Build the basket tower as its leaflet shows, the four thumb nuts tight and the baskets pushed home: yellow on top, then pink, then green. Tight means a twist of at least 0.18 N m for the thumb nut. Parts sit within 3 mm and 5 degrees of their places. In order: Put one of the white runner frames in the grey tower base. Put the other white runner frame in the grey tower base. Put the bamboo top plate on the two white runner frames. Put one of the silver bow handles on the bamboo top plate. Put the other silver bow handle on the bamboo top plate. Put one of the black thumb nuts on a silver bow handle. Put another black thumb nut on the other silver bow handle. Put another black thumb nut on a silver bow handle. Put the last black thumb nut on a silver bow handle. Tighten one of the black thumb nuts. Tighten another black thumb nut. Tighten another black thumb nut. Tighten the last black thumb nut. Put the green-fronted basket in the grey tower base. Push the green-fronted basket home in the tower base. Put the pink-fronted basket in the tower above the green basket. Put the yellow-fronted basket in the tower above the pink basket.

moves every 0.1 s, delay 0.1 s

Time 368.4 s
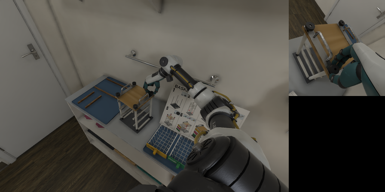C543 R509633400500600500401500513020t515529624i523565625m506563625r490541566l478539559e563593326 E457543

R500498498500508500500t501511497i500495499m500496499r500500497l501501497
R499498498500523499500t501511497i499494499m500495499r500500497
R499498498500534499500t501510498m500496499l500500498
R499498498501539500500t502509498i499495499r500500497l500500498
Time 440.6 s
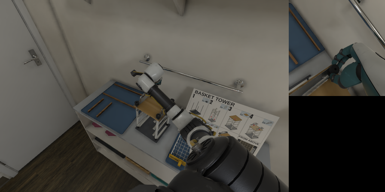C543 R509633406500600500513500599019t514530625i524565625m506562625r490543556l478541551e547614317 E457543

R499498499500457500500t500497500i500504500m500504500
R500498498499449500500i500502500
R501498498499450500500
R500498499500452501500m500501500r500499502l500499501
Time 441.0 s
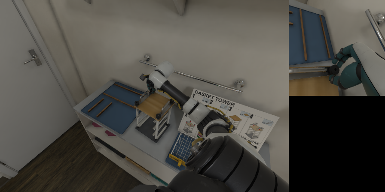C543 R509633406501600500457501590026t514526625i524568625m506566625r490542556l478541551e561604319 E457543

R499498499500456501500t501499499m500501500r500497503
R499498499500457501500t501506500i500496501m500496501r500498510l501498508
R499499499499457500500t501506500i500496500m500496501
R499498499499456501500t500505500i500495500m500496500
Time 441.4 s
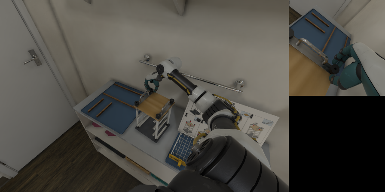C543 R509633406501600500412501548022t515528624i524566626m506565625r491539562l479539556e565595324 E457543

R498498498500462501500t500502499i499497499m500499499
R498498497500478501500t501507497i499495498m500498498r500500499l500500499
Rt501510497i499495498m500497498r500500497l500500497
Rl501500497
